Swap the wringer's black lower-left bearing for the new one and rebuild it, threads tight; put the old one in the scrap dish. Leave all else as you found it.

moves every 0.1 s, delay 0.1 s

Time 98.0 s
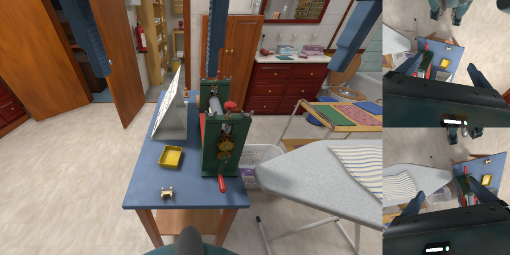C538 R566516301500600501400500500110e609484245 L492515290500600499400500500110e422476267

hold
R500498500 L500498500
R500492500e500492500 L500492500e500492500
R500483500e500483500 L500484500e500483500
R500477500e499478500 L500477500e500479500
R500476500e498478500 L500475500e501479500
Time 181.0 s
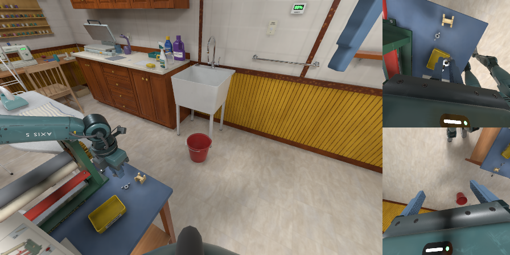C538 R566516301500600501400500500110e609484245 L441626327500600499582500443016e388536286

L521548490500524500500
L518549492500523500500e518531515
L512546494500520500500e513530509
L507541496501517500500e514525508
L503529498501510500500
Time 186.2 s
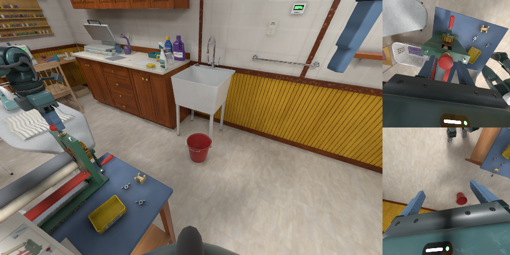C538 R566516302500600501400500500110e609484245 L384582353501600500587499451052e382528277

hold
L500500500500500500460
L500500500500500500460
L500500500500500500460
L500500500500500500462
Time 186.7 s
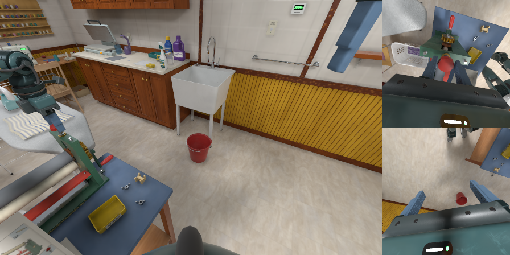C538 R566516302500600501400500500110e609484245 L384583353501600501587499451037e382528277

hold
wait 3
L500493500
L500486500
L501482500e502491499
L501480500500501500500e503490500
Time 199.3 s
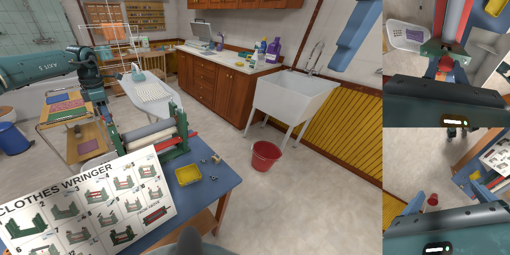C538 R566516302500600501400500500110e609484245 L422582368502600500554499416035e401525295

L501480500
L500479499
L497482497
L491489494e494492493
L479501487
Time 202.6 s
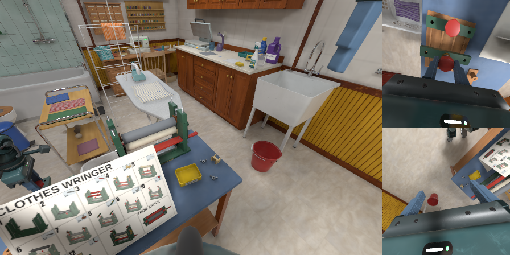C538 R566516302500600501400500500110e609484245 L357635327500600499554499416035e372545263

L500518501501500499500
L500514500
L501509500
L500506500
L500506500
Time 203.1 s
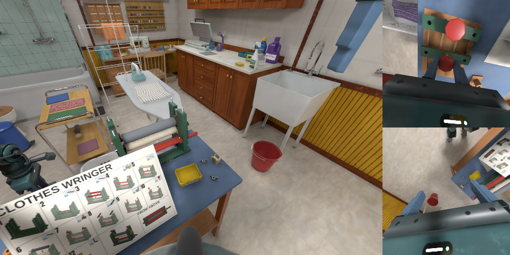C538 R566516302500600501400500500110e609484245 L357644327501600500554500416035e374549266

hold
hold
hold
L500500499500500500516
hold
hold
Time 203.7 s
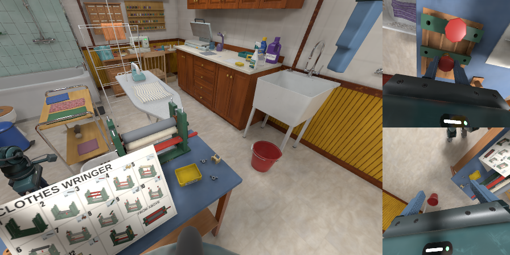C538 R566517302500600501400500500110e609484245 L357645327501600501554500416041e374550266

L500501500
hold
L500500500
L500494500
L500483500
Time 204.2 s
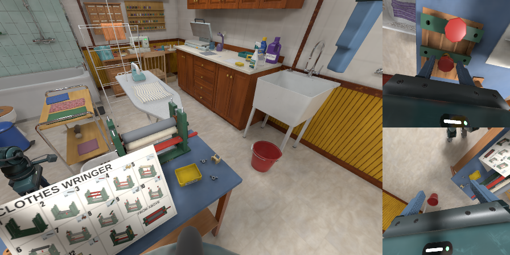C538 R566517302500600501400500500110e609484245 L357644327501600500554500416051e374549266

L504474503500505500497
L513469508500513500500
L522466513499519500500e499484501
L529464518499523500500
L533464521500525500495
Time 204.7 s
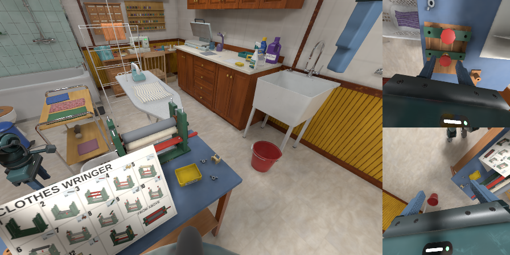C538 R566517302500600501400500500110e609485245 L363629332501600500535500406048e373542264

L535465523500525500500
L536467523499525500496
L537467523499525500500
L537468524500525500497
L538468524500525500500
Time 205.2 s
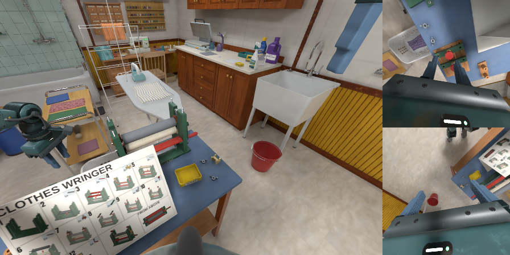C538 R566517302500600501400500500110e609485245 L383610344500600500486500401036e377536272

L538469524500525500500e517487523
L538470524500525500500e520485524
L538471524500525500500
L539471525500525500500
L539473525500524500497
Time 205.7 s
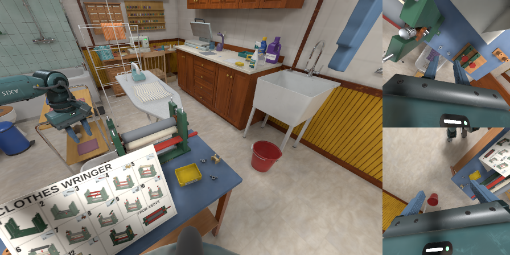C538 R566516301500600501400500500110e609484245 L405592357500600500441500419036e389528286

L537476524500523500500
L531483520500519500500
L522493514500514500500
L513499508500508499500
hold
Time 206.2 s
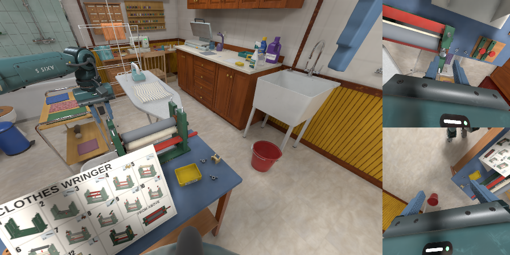C538 R566516301500600501400500500110e609484245 L422583367500600500416500445033e400526295

L500501500500500500500
hold
hold
hold
L498510501
L497520503
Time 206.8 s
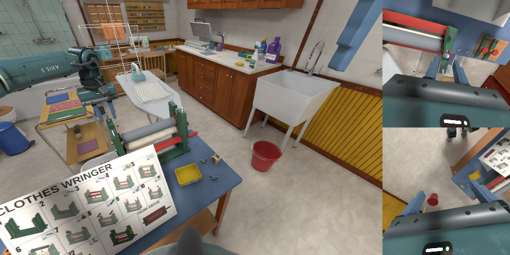C538 R566516302500600501400500500110e609484245 L422586368500600500416500446033e401527295

L498525502
L500524501500500499500
L500523500
L499522500
L499520500
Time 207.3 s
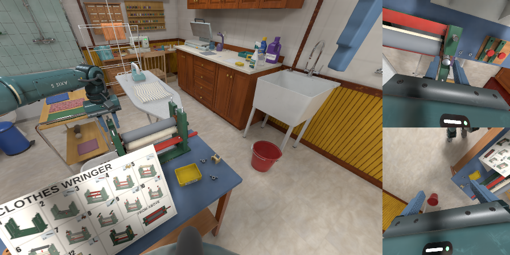C538 R566516302500600501400500500110e609484245 L421598368501600500416501446033e401534296

L500518500
L501511500
hold
hold
L500499500500501500480
hold
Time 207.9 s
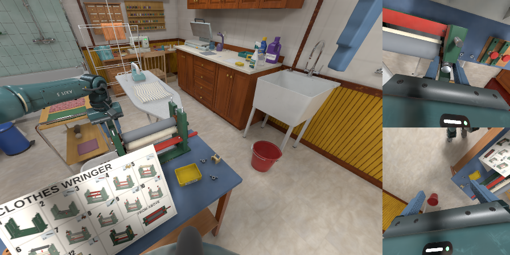C538 R566516302500600501400500500110e609484245 L421603368501600500416501446033e401536297

L500500500500500500500
hold
hold
hold
L500490500500500500493e501491500
L500479500
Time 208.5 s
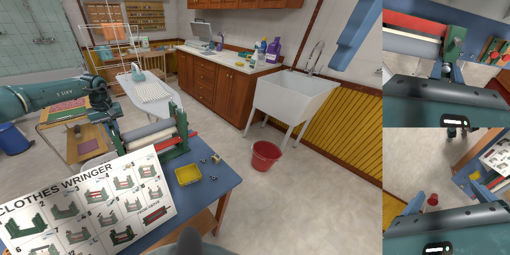C538 R566516302500600501400500500110e609484245 L421603368501600500416501446020e401534297

L500473500
L500474500
L500474500
L500474500
L500474500
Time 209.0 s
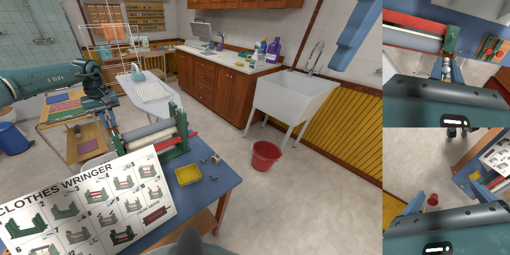C538 R566516302500600501400500500110e609484245 L421589368501600500416501447020e401528296

L499476499
L494481495
L487488490501499501500
L479501483
L473514477501500501500
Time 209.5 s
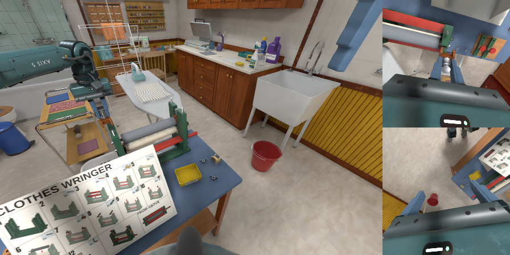C538 R566516302500600501400500500110e609484245 L417579365500600501416501446020e395525291

L472528477502500501500
L474538479502500502500
L478544482502500502500
L482547485502500501500e485515485
L486548488502501501500e490514490
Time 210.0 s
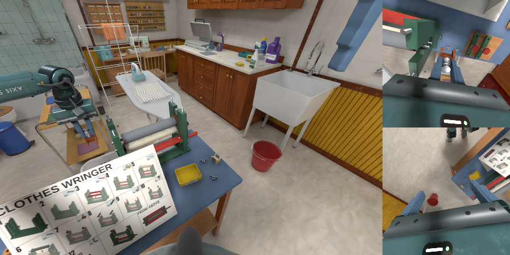C538 R566516302500600501400500500110e609484245 L403600353497600505416501446020e382532279

L488550490502501502500e494514494
L490551492502500502500
L493551494502500502500
L494552496502500502500
L496550498502500501500
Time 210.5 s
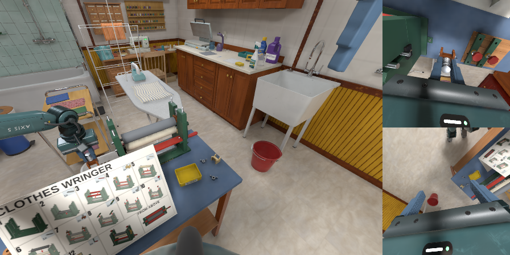C538 R566516302500600501400500500110e609484245 L398626349494599508416499446020e382542279

L498545499502500501500
L499538499502500501500
L500526500
L500516500
L500510500
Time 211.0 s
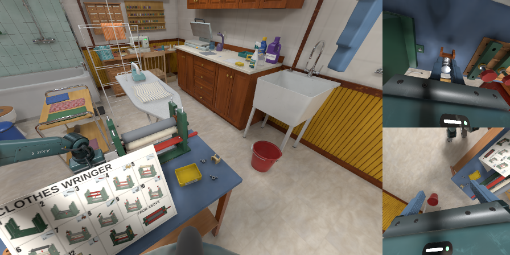C538 R566516301500600501400500500110e609484245 L397647349493599511416500446020e385551283

L500508500
L500504500
hold
hold
L500500500
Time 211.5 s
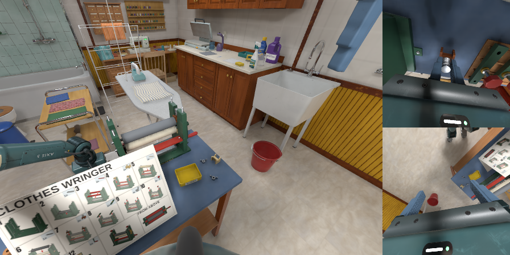C538 R566516302500600501400500500110e609484245 L397650349493599511416500446020e386552283

L500500500500500501514
hold
hold
hold
L500498500
L500488500
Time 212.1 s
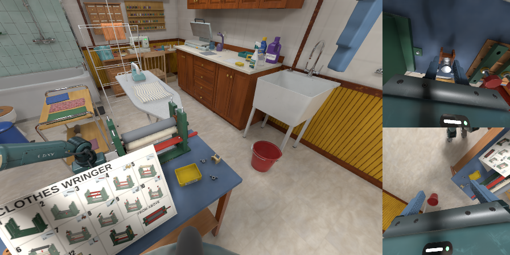C538 R566516302500600501400500500110e609484245 L397650349492599511416499446034e386552283

L500477500
L501466500500500499500e492482494
L503459500499500499500e492477492
L506454500498500499500
L508451500497500498500
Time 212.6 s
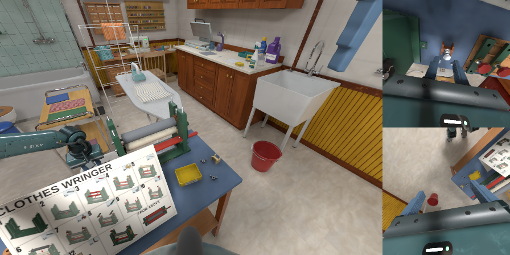C538 R566517302500600501400500500110e609484245 L398630349493599510416500446034e381542279

L508450500497500498500
L509450500497500498500
L509450500497499498500
L510450500
L510451499498500499500
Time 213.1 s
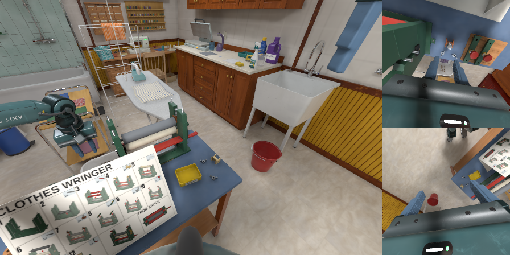C538 R566517302500600501400500500110e609485245 L403602349496600506416500446034e380533276

L509451500497500498500e505480502
L510451500497500498500
L510452500497500499500
L508459500497500499500
L506469500
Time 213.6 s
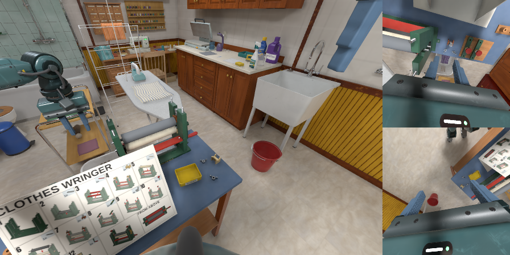C538 R566516302500600501400500500110e609484245 L408577348499600501416500446034e383523277

L504484500
hold
hold
hold
hold
hold
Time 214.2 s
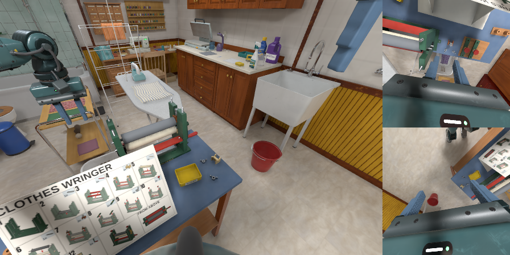C538 R566516302500600501400500500110e609484245 L409571348499600500416499446034e384522278

B500498506
B501493515
B502488526
B503484537
B503481546
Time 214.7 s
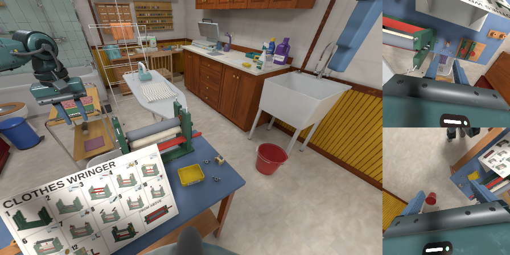C538 R566516302500600501400500500110e608484243 L409571348499600500416499446034e383522280

B504478554
B505474561
B506471568
B506470572
B506469575
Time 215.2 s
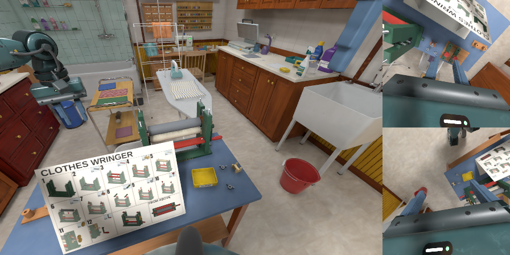C538 R566516302500600501400500500110e609484245 L409571348499600500416499446034e383522278

L499500500 B507468577
B507468577
B507469575
B506470571
B505472566
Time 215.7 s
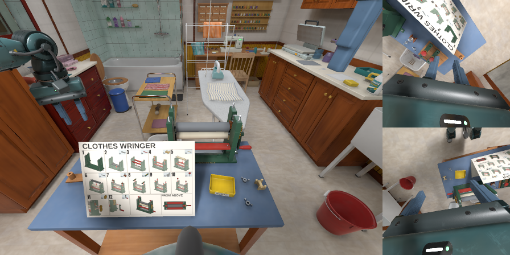C538 R566516302500600500400500500110e609484245 L409571348499600500416499446034e383522278

B505475561
B504478554
B503481545
B503485535
B502489526
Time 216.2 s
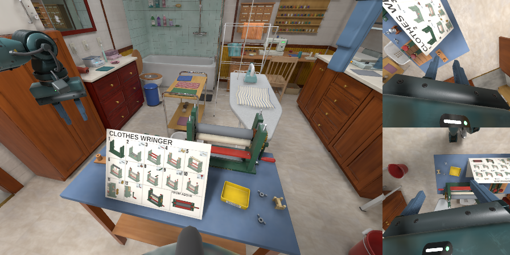C538 R566516302500600501400500500110e609484245 L409571348499600500416499446034e383522278

B501494515
hold
hold
hold
hold
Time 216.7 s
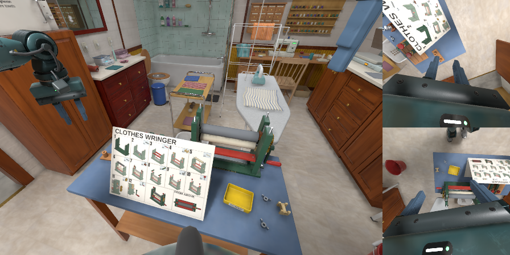C538 R566516302500600501400500500110e609484245 L409571348499600500416499446034e384522278

hold
R501500500
R503499501501501501500
R508498501502502502500
R513496502503503503500e507505492
R517496503504504504500e509507489
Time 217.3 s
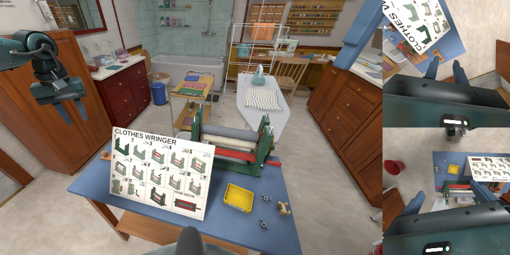C538 R570515302497600504400497503110e611486243 L409571348499600500416499446034e384522278

R522495503505505506500e512510487
R527495503506505507500e515514485
R532496503507506508500e517518484
R535498503507506509500e518522484
R537501504507506510500e519525485
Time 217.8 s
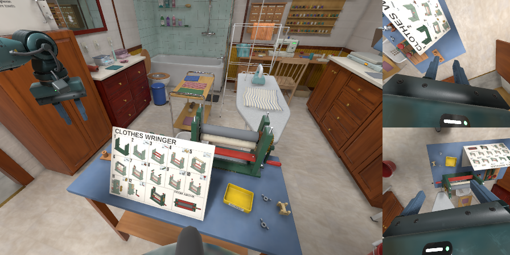C538 R585513304484597516402482512110e620495234 L409571348499600500416499446034e384522278

R539504504508507511500e520529486
R540508505508506511500e520533487
R539513507508505512500e519538491
R537519510508504513500e518542496
R532523513507503513500e515542500
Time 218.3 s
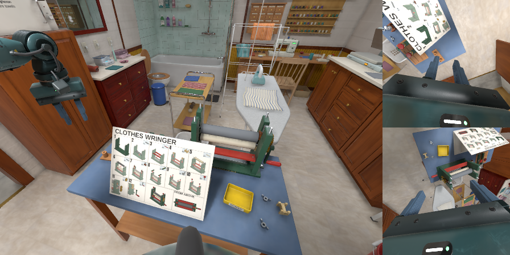C538 R606519307464587533411457517110e631515229 L409571348499600500416499446034e384522278

R526528517506501512500e513544507
R519531522506499512500e510545513
R510533528506497511500e508545521
R500534533505495510500e502541528
R489534538503494509500e499537535
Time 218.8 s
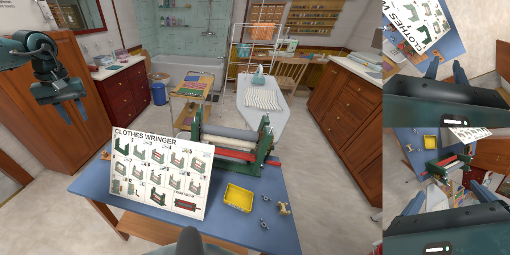C538 R613539323442571540424435506110e635540238 L409571348499600500416499446034e384522278

R480535542501493507500e494532541
R472532543498493505500e490522545
R468531540495494503500e487516544
R467531536493495500500e486507541
R469530532490495498500e484500538
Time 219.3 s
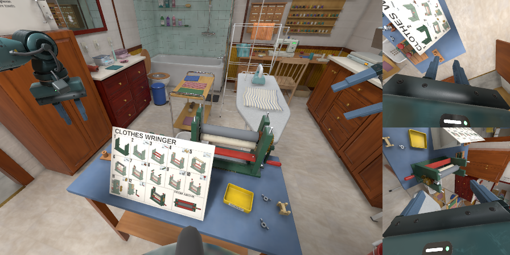C538 R599554343433569527428430502110e629551262 L409571348499600500416499446034e384522278

R470528528489496496500e482497538
R472526524489498493500e482494534
R475523521489499491500e481491532
R478519518490499489500e481487528
R481515516491499488500e480485526
